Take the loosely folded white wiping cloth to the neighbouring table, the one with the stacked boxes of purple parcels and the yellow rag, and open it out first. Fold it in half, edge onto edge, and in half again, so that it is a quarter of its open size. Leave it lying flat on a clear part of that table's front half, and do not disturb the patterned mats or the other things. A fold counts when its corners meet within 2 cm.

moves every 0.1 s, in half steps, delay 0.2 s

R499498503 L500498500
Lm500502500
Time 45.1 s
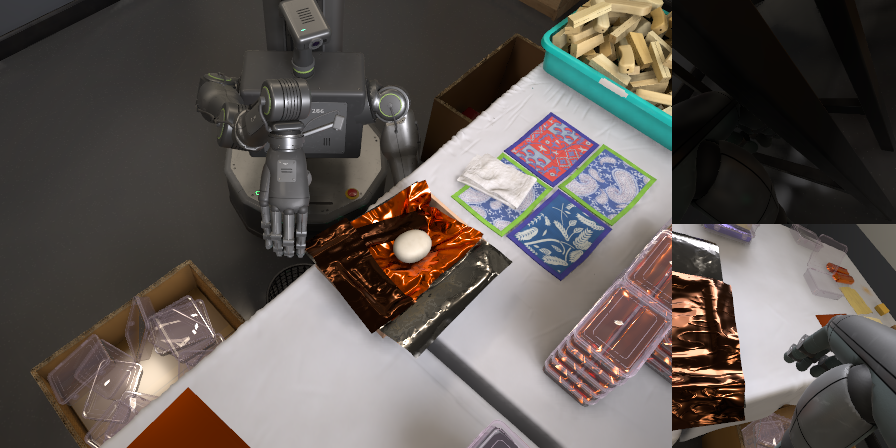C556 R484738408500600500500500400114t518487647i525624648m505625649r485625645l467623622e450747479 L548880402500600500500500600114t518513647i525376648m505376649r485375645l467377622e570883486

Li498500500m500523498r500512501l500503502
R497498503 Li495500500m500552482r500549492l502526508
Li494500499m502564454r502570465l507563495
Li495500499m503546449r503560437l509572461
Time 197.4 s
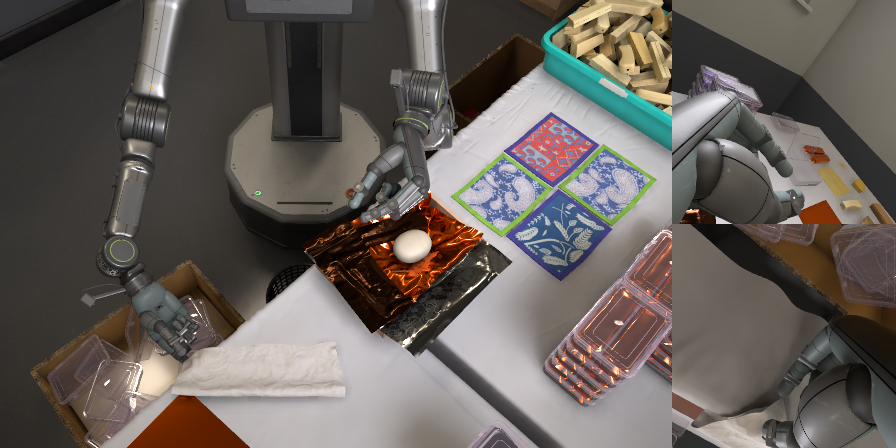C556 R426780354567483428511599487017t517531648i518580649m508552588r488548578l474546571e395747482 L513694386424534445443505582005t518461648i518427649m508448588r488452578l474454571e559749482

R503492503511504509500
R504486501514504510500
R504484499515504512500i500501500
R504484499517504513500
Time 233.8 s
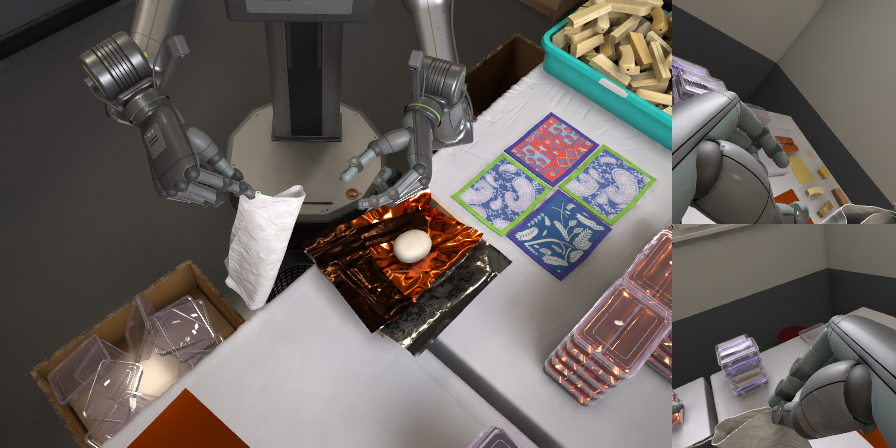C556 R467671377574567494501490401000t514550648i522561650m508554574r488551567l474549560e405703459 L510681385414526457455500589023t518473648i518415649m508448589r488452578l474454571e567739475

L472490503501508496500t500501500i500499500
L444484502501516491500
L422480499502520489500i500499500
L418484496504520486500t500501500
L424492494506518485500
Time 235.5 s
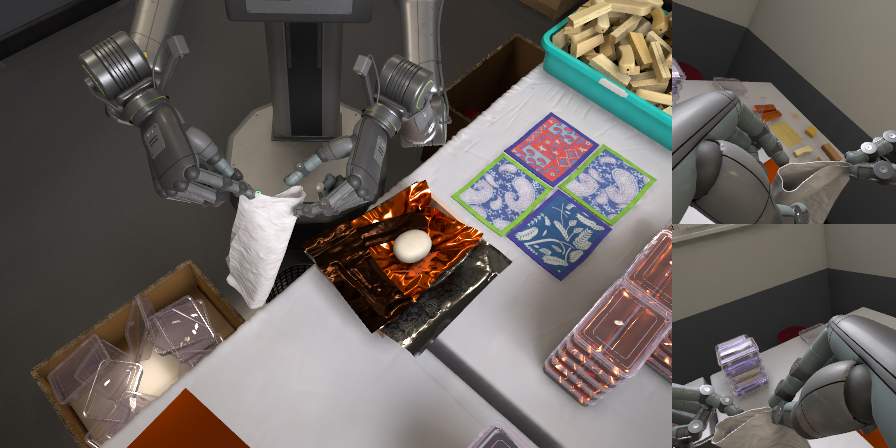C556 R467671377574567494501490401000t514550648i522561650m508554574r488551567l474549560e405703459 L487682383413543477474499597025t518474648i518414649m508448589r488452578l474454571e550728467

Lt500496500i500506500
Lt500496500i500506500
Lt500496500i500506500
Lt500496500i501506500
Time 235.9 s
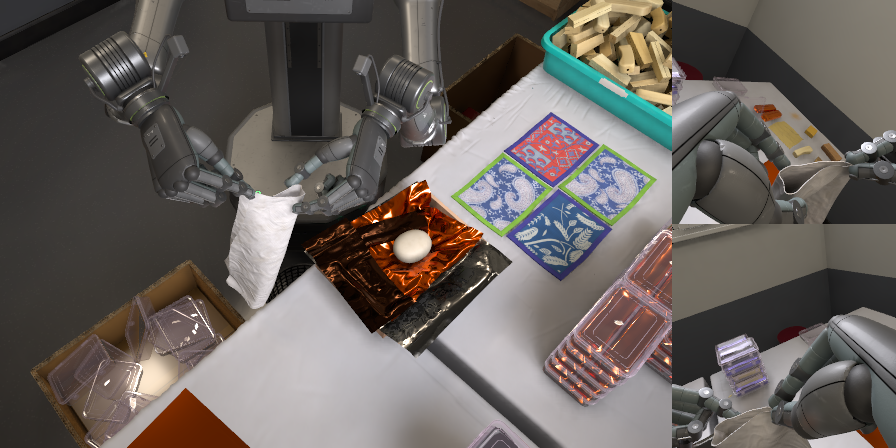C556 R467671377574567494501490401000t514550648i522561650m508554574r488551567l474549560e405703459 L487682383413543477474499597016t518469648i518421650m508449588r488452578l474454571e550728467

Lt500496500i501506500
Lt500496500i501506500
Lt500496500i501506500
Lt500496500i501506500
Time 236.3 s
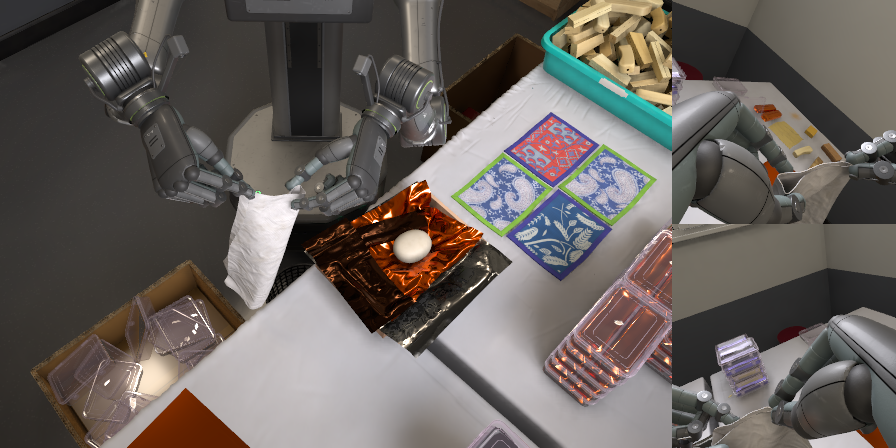C556 R467671377574567494501490401000t514550648i522561650m508554574r488551567l474549560e405703459 L487682383413543477474499597008t518464648i519429650m508448588r488452578l474454571e550728467

Lt500496500i501506500
Lt500495500i500506499
Lt500495500i501506499
Lt500495500i501505499
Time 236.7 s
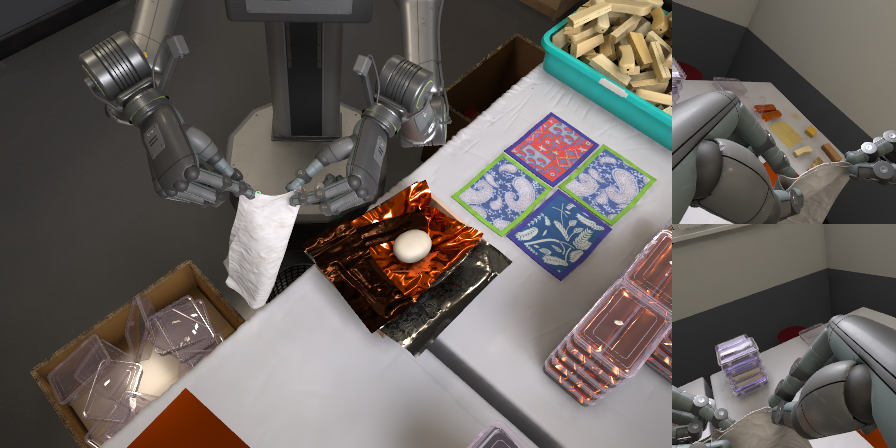C556 R467671377574567494501490401000t514550648i522561650m508554574r488551567l474549560e405703459 L487682383413543477474499597000t518459648i520436650m508448588r488452578l474454571e550728467

Lt500495500
Lt500494500i500504499
Lt500493500
Lt500496499i500502499
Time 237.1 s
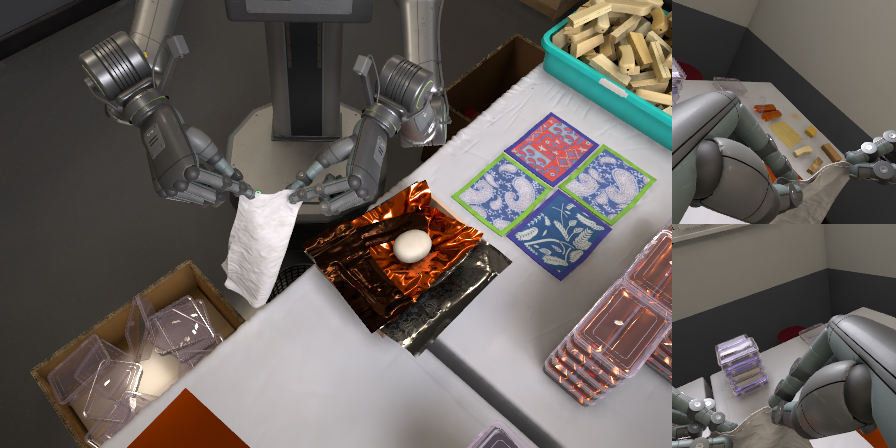C556 R467671377574567494501490401000t514550648i522561650m508554574r488551567l474549560e405703459 L487682383413543477474499597000t518456649i520439650m508448588r488452578l474454571e550728467

Lt500491497i501508497m500500499r500500499l501500499
Lt501486495i502514495m500500496r500500496l501499497
Lt502483494i503518494
Lm500500496r500500496l501499497
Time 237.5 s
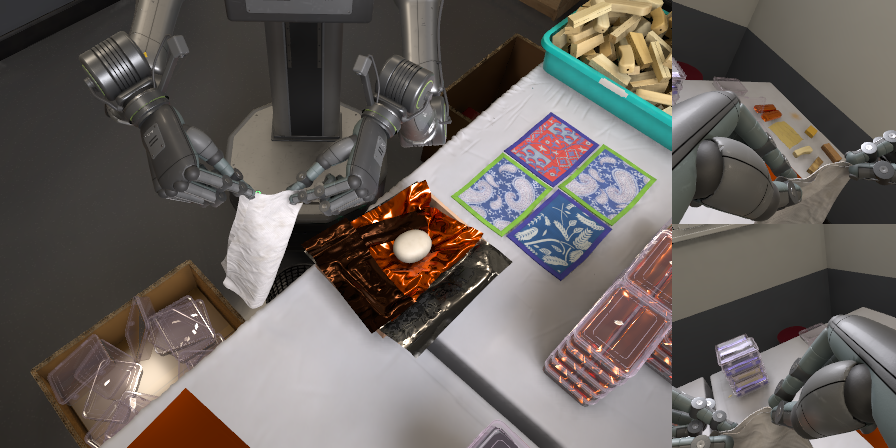C556 R467671377574567494501490401000t514550648i522561650m508554574r488551567l474549560e405703459 L487682383413543477474499597000t518454649i520437650m508448588r488452578l475454570e550728467

Lm500500496r500500497l501499497
Lt501481494m500500496r500500497
Lt501480494i502516494m500500496r500499497l500500497
Lm500500496r500499497l500500497
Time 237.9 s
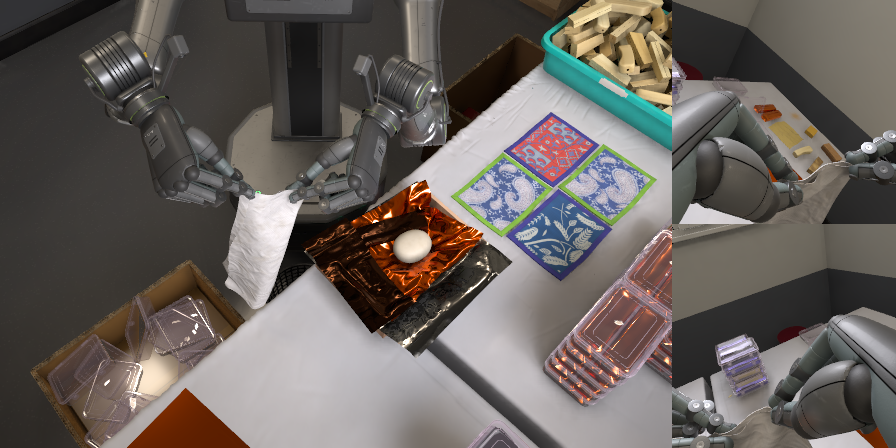C556 R467671377574567494501490401000t514550648i522561650m508554574r488551567l474549560e405703459 L487682383413543477474499597000t518456649i520440649m508448581r488452573l475452566e550728467

Lm500500496r500499497
Lm500500497r500499497l500499497
R501500502500502500500 L501498502m500499497r499499497
R499508498502508499500 L501500496500498494500
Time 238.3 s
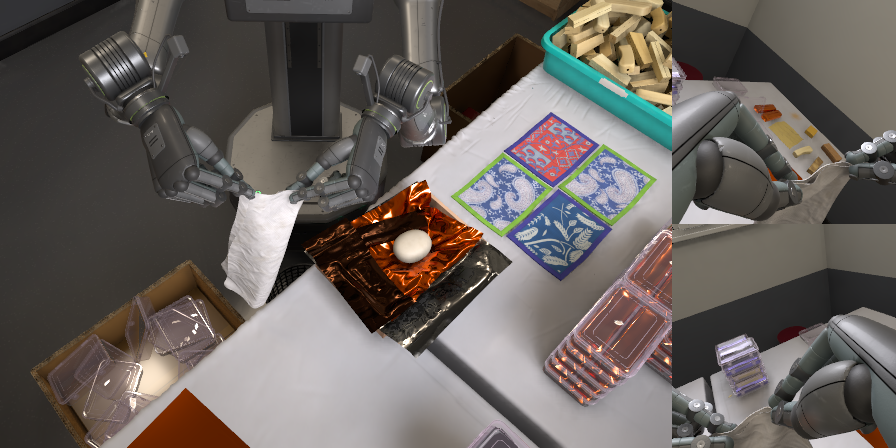C556 R467671377574567494501490401000t514550648i522561650m508554574r488551567l474549560e405703459 L487682383413543477474499597000t518455649i520439649m508448577r489451569l475452563e550728467

R501520496504514499500 L502502489502494489500m500498499r499498499l500499499
R497528492506520498500 L502504480503492484500r500498499
R497534492508522497500 L502506476504492482500
R496536493508524497500 L502508476506492481500
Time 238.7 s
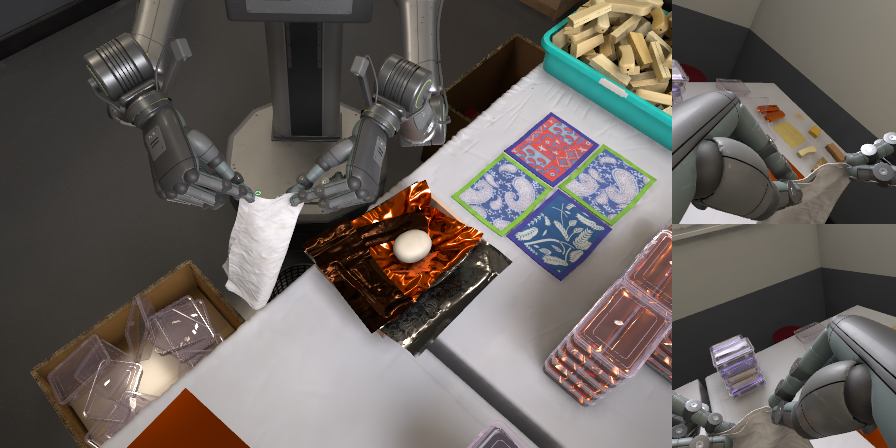C556 R467673376574567491497491400000t514550648i522561650m508554574r488551567l474549560e405704459 L487682381415546476473499596000t518455649i520439649m508447575r488449567l474451561e549727467

R497536492508524497500 L502506476506492481500
R495536491508522497500 L502508476505492484500
R497536492508522497500 L501506477505492484500
R497536492508522497500 L501508477505492484500
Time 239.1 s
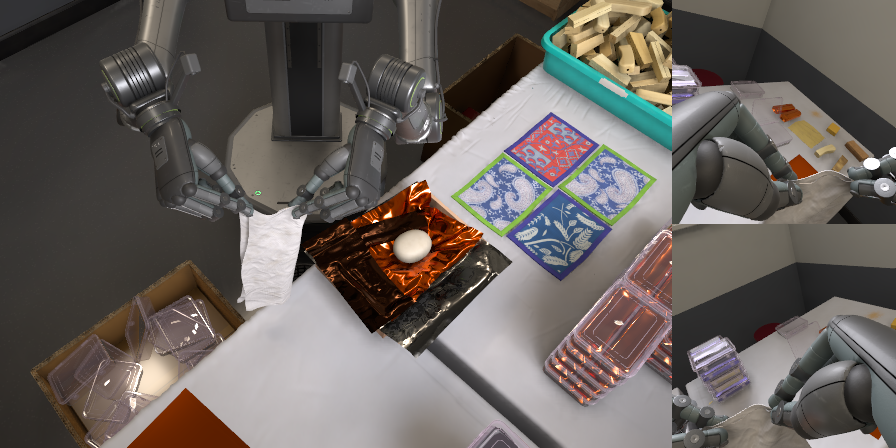C556 R466679374573566485483495401000t514550648i522561650m508554574r488551567l474549560e408710460 L488684377421555474468499595000t518455649i520439649m508446575r488449567l474450560e546723465

R496534493506522498500 L501506478505492484500
R496524495 L501504485
R499512498502508499500
L502500499501498497500
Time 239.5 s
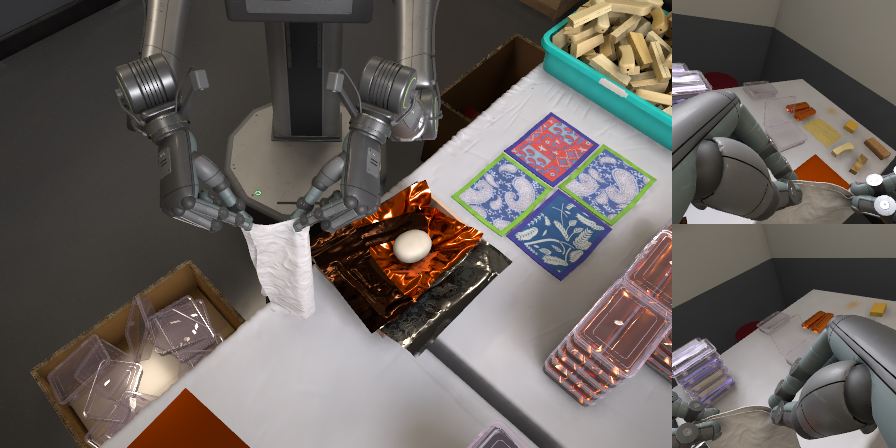C556 R465685372572566479472500404000t514550648i522561650m508554574r488551567l474549560e411714462 L488686373427563473465499594000t518455649i520439649m508446575r488449567l474450560e543719463

hold
hold
hold
hold
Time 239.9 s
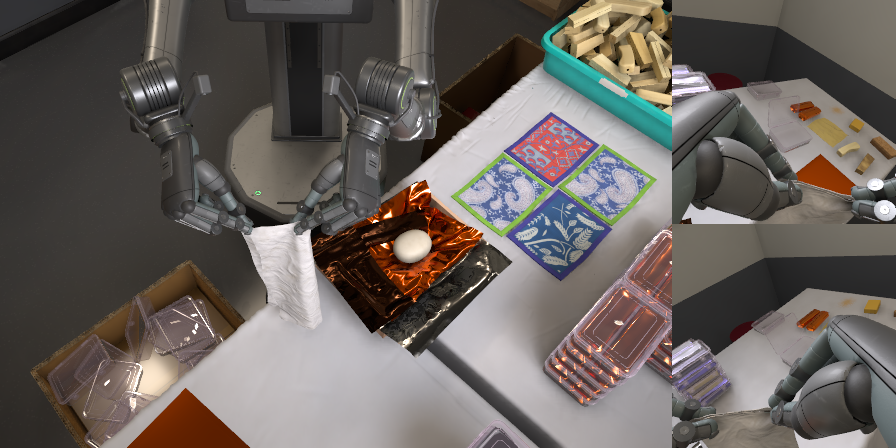C556 R465687372572566477470500405000t514550648i522561650m508554574r488551567l474549560e412716462 L488686372428564473464499593000t518455649i520439649m508446575r488449567l474450560e542718462

hold
hold
hold
hold
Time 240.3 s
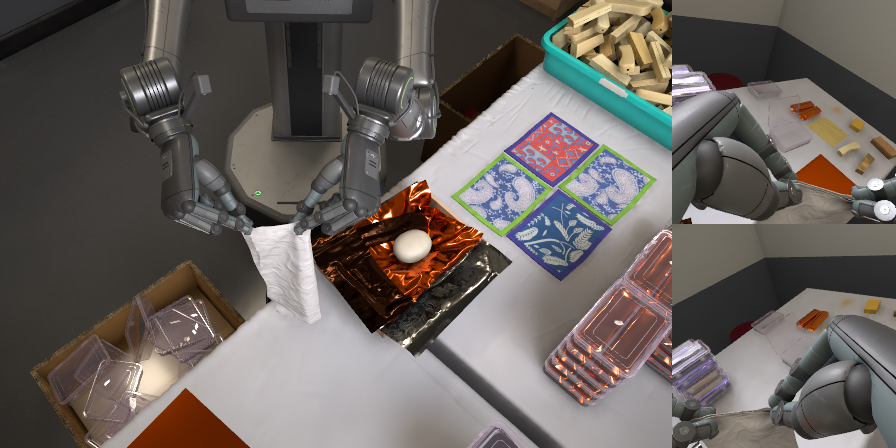C556 R465687372572566477470500405000t514550648i522561650m508554574r488551567l474549560e412716462 L488686372429564473464499593000t518455649i520439649m508446575r488449567l474450560e542718462

hold
hold
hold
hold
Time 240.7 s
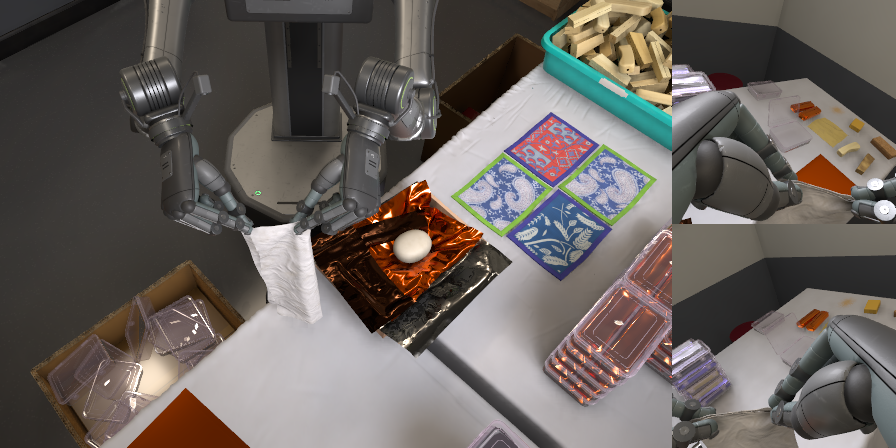C556 R465686372572566477470500405000t514550648i522561650m508554574r488551567l474549560e412716462 L488686372428564473464499593000t518455649i520439649m508446575r488449567l474450560e542718462

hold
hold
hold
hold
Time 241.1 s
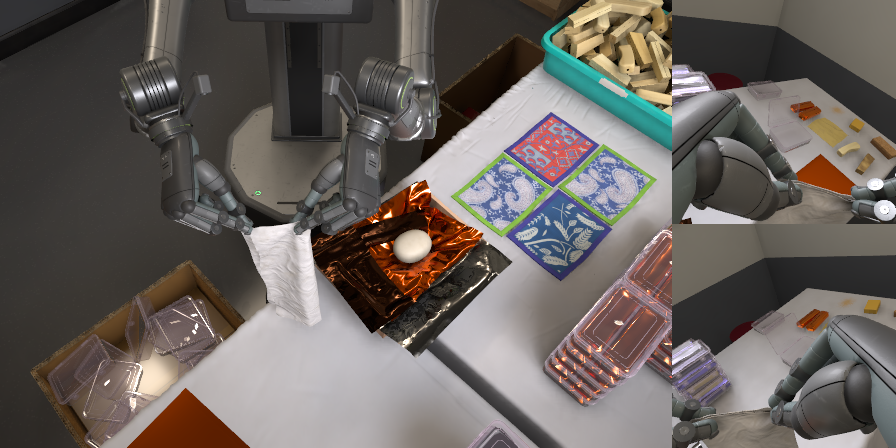C556 R465686372572566477470500405000t514550648i522561650m508554574r488551567l474549560e412716462 L488686372428564473464499593000t518455649i520439649m508446575r488449567l474450560e542718462

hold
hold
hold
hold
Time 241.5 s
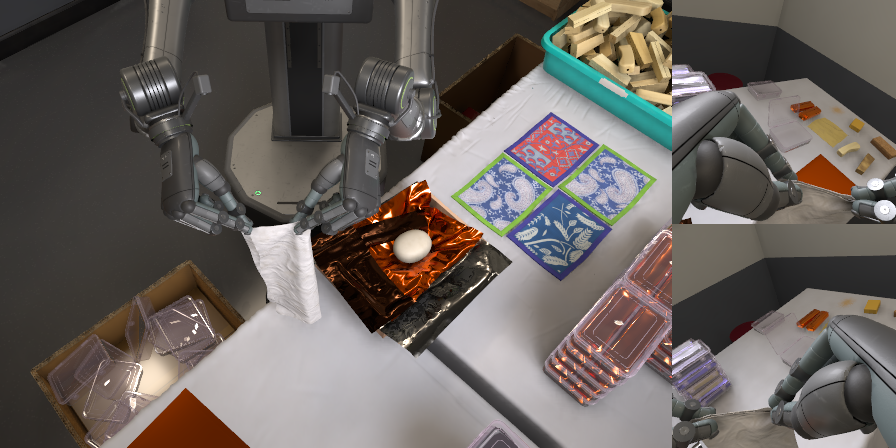C556 R465686372572566477470500405000t514550648i522561650m508554574r488551567l474549560e412716462 L488686372428564473464499593000t518455649i520439649m508446575r488449567l474450560e542718462

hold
R501504497500502500500 L501508496498498501500
R501512491501506502500 L499520490
R501522485503508501500 L499532484499496503500
R500526481503508501500 L498534482499494504500
R501526477503510501500 L499534477501494504500
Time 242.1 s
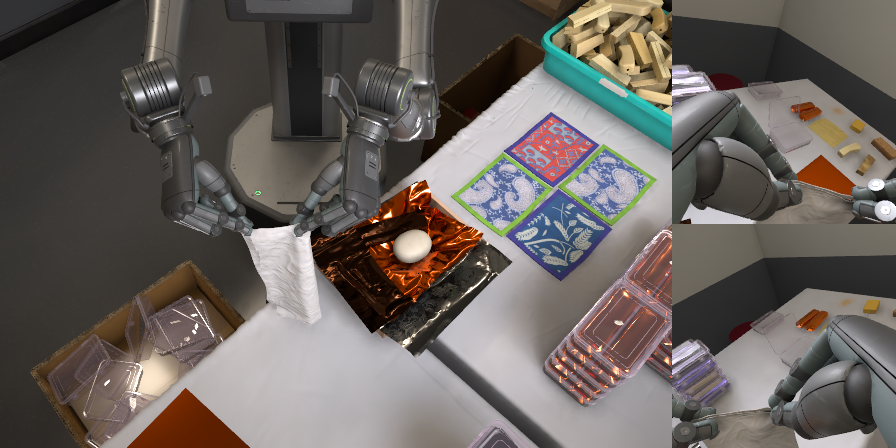C556 R465687371571566477469500405000t514550648i522561650m508554574r488551567l474549560e412716462 L488688371429564472463500593000t518455649i520439649m508446575r488449567l474450560e541718463

R499526473501510502500 L499532471499492504500
R499526466500512500500 L499528465499492503500
R499526460499514498500 L499528458499490503500
R499526454499514496500 L499526452497488503500
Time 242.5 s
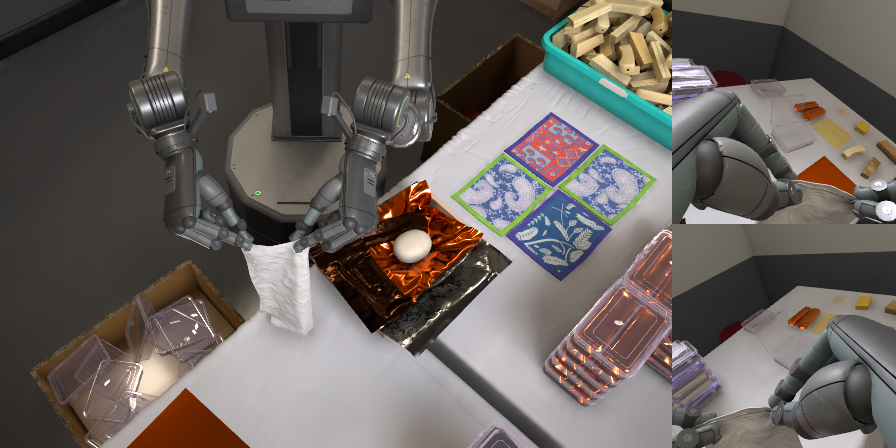C556 R465692366569567474463501407000t514550648i522561650m508554574r488551567l474549560e415717463 L488694366428562469460499592000t518455649i520439649m508446575r488449567l474450560e540721464

R500526449496516495500 L499526448497486503500
R500524445494516496500 L500526445495486504500
R500526443494516496500 L500526443495486504500
R499526441492516496500 L499526441495486504500
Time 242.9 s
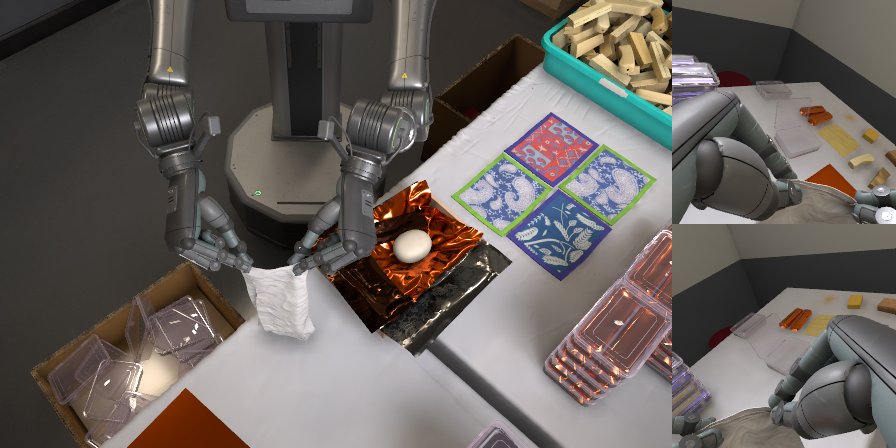C556 R465696359569566469457502410000t514550648i522561650m508554574r488551567l474549560e417717462 L488698359429561465455499589000t518455649i520439649m508446575r488449567l474450560e538721464

R499528441492518494500 L499528441495484504500
R500532445494516494500 L498530444495484504500
R500536449494516494500 L498534450495486504500
R500542458494514494500 L500542456495488504500
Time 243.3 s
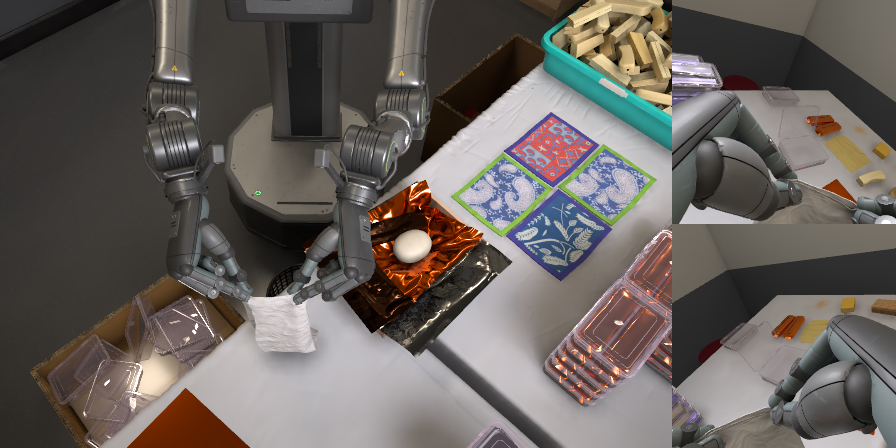C556 R465701349567563461450500413000t514550648i522561650m508554574r488551567l474549560e420715462 L488703349431559459449500586000t518455649i520439649m508446575r488449567l474450560e536718463

R500548462496514493500 L500548462497488503500
R500552468496512493500 L500552468497488503500
R501556470497512492500 L499554471499490504500
R499558473497510492500 L499556473497490505500
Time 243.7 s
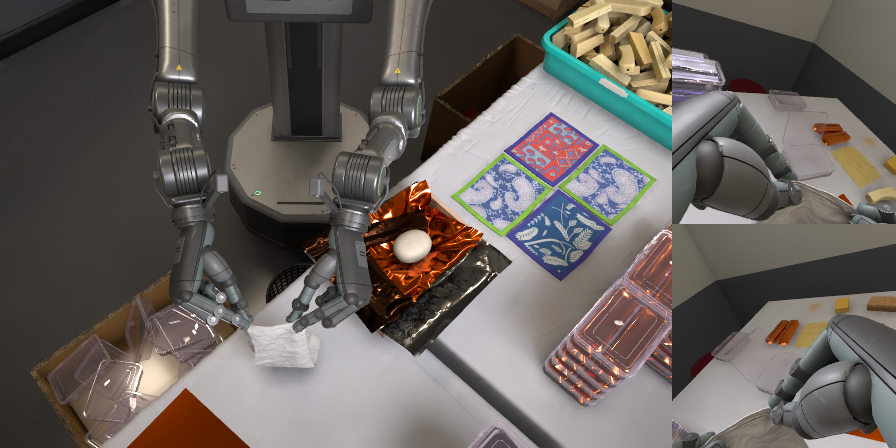C556 R465708341566559454443500418000t514550648i522561650m508554574r488551567l474549560e423715462 L488709340432557453443500582000t517455649i520440649m508446575r488449567l474450560e533716463

R499558473497510492500 L501556472497492505500
R499558473496510495500 L501556472497492505500
R499556473496510495500 L501556472495492504500
R500556475494508496500 L501556472495492504500
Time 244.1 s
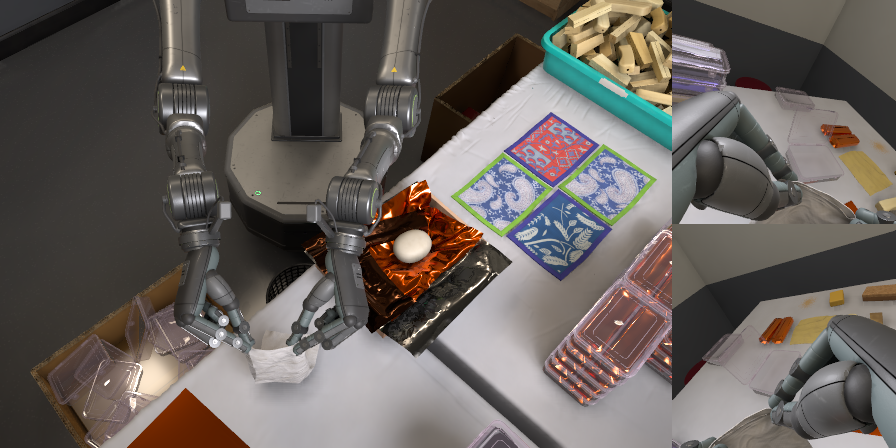C556 R465718334566556450438502421000t514550648i522561650m508554574r488551567l474549560e426716463 L487720334434554448438499579000t517455649i520440649m508446575r488449567l474450560e531715463

R500552475494508496500 L501554477493492504500
R501538483494506496500 L501538485
R500520494 L501520496
hold
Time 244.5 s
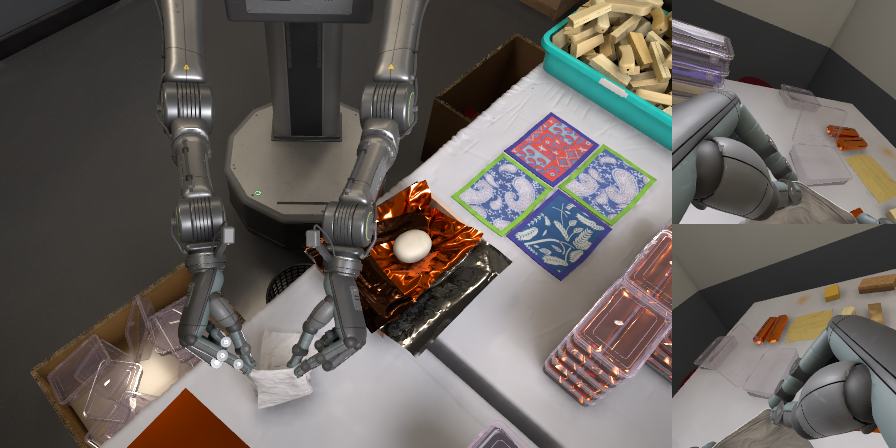C556 R465727329565552445435501424000t514550648i522561650m508554574r488551567l474549560e428714462 L487729328434551444435500576000t517455649i520440649m508446575r488449567l474450560e528712462

hold
hold
hold
hold
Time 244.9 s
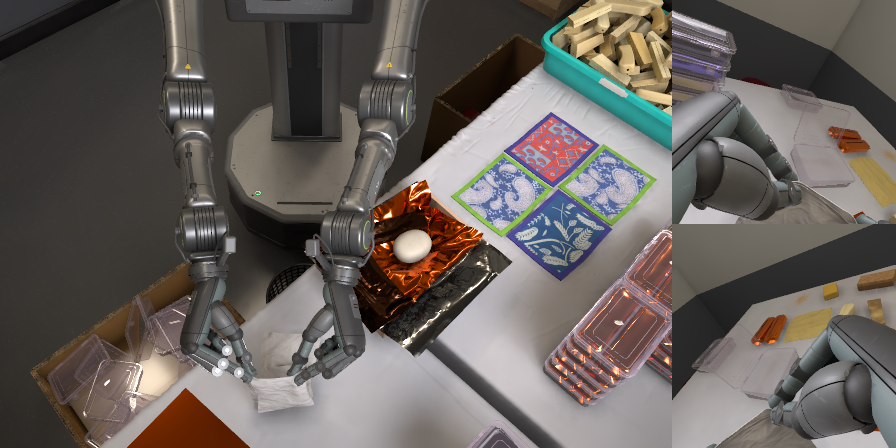C556 R465729328565551444434501425000t514550648i522560650m508554574r488551567l474549560e428714462 L488731328435550443435500576000t517455649i520440649m508446575r488449567l474450560e528711462

hold
R500496506 L501496510
hold
hold
hold
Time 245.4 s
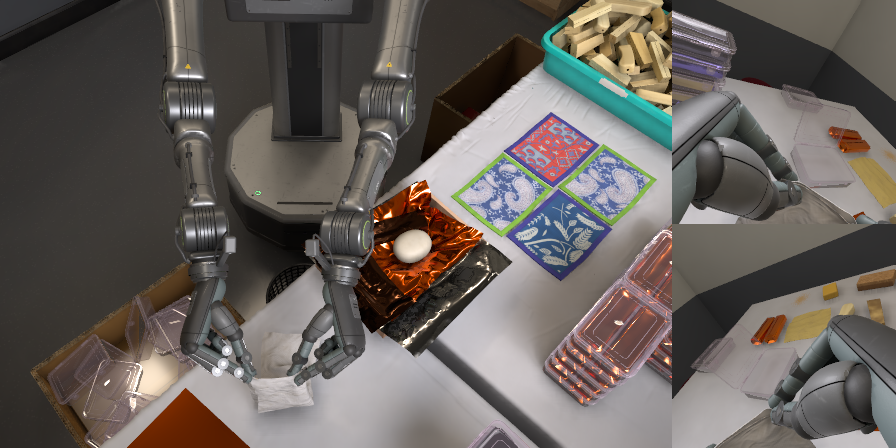C556 R465729328565551444434501425000t514550648i522560650m508554574r488551567l474549560e428714462 L487731328435550443435500576000t517455649i520440649m508446575r488449567l474450560e528712462

L502496506
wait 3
R504510518496496506500 L504510518499502490500
R509526527491492511500 L508522529500504481500
R513542538487488517500 L509538539500506475500
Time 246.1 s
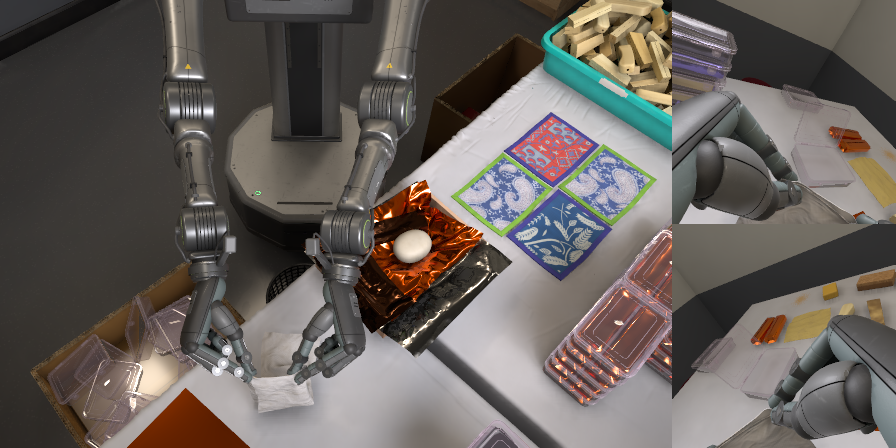C556 R465729328565551444434501425000t514550648i522560650m508554574r488551567l474549560e428715462 L488731328435550443435500576000t517455649i520440649m508446575r488449567l474450560e528712462

R514546542486486520500 L510540541501506472500
R513546544486486520500 L510544541501508472500
R512546547487488519500 L508544542503508472500
R511544545487490519500 L507544540503508472500
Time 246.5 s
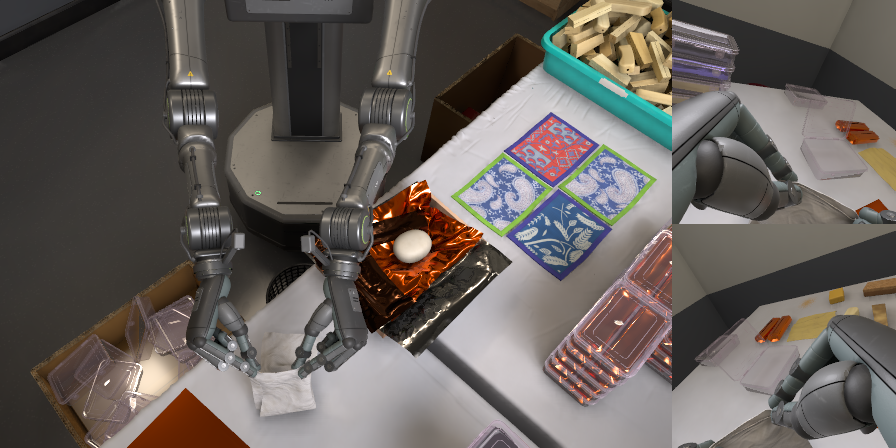C556 R466735333564553444439492422000t514550648i522560649m508554574r488551567l474549560e428724466 L489736333440558445437508577000t517455649i520440649m508446575r488449567l474450560e529721465

R508544544487490519500 L503540541501508472500
R506542544487490519500 L501538540501508470500
R504540543487490519500 L499536540501508472500
R502538544487492519500 L499534540501508472500
